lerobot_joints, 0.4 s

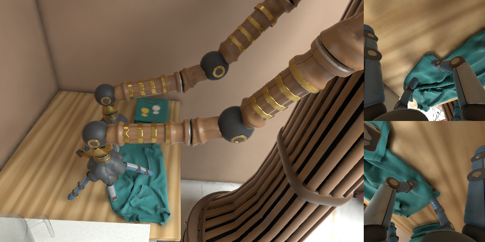R joints -24 32 5 49 -3 -86 90, 680 -6 46, -10 -3 -99, 34 -94 0, 55, tips 0 -37 179, 144 0 160, 0 38 179, -146 0 158. L joints -39 23 53 71 -16 -91 107, 639 191 44, -9 -5 -100, 46 -89 1, 56, tips 0 37 179, 144 0 160, 0 -38 179, -146 0 157. Torso joints 624. Camera 410 694 827, 1 -77 -63, -99 -11 12
{"right_j1.pos": -23.8, "right_j2.pos": 31.6, "right_j3.pos": 5.0, "right_j4.pos": 48.5, "right_j5.pos": -2.7, "right_j6.pos": -85.7, "right_j7.pos": 90.1, "right_grip.pos": 28, "right_thumb_x.pos": 0.0, "right_thumb_y.pos": -37.2, "right_thumb_z.pos": 179.2, "right_index_x.pos": 143.7, "right_index_y.pos": 0.1, "right_index_z.pos": 159.6, "right_middle_x.pos": 0.1, "right_middle_y.pos": 37.6, "right_middle_z.pos": 178.7, "right_ring_x.pos": -145.9, "right_ring_y.pos": 0.0, "right_ring_z.pos": 157.7, "left_j1.pos": -38.9, "left_j2.pos": 22.9, "left_j3.pos": 53.1, "left_j4.pos": 71.1, "left_j5.pos": -16.2, "left_j6.pos": -90.6, "left_j7.pos": 107.0, "left_grip.pos": 28, "left_thumb_x.pos": 0.0, "left_thumb_y.pos": 37.2, "left_thumb_z.pos": 178.6, "left_index_x.pos": 143.5, "left_index_y.pos": 0.0, "left_index_z.pos": 159.8, "left_middle_x.pos": -0.2, "left_middle_y.pos": -38.0, "left_middle_z.pos": 178.5, "left_ring_x.pos": -145.7, "left_ring_y.pos": 0.1, "left_ring_z.pos": 157.3, "t1.pos": 624.0}

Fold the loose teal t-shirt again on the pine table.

{"right_j1.pos": -23.7, "right_j2.pos": 31.7, "right_j3.pos": 5.0, "right_j4.pos": 46.1, "right_j5.pos": -2.8, "right_j6.pos": -82.8, "right_j7.pos": 90.1, "right_grip.pos": 28, "right_thumb_x.pos": 0.0, "right_thumb_y.pos": -37.3, "right_thumb_z.pos": 179.2, "right_index_x.pos": 146.7, "right_index_y.pos": 0.1, "right_index_z.pos": 156.8, "right_middle_x.pos": 0.1, "right_middle_y.pos": 37.7, "right_middle_z.pos": 178.6, "right_ring_x.pos": -145.6, "right_ring_y.pos": 0.0, "right_ring_z.pos": 157.0, "left_j1.pos": -38.2, "left_j2.pos": 23.0, "left_j3.pos": 52.8, "left_j4.pos": 68.9, "left_j5.pos": -16.6, "left_j6.pos": -88.4, "left_j7.pos": 106.8, "left_grip.pos": 29, "left_thumb_x.pos": 0.0, "left_thumb_y.pos": 37.3, "left_thumb_z.pos": 178.6, "left_index_x.pos": 146.4, "left_index_y.pos": 0.0, "left_index_z.pos": 157.0, "left_middle_x.pos": -0.2, "left_middle_y.pos": -38.2, "left_middle_z.pos": 178.5, "left_ring_x.pos": -145.8, "left_ring_y.pos": 0.1, "left_ring_z.pos": 158.1, "t1.pos": 624.1}
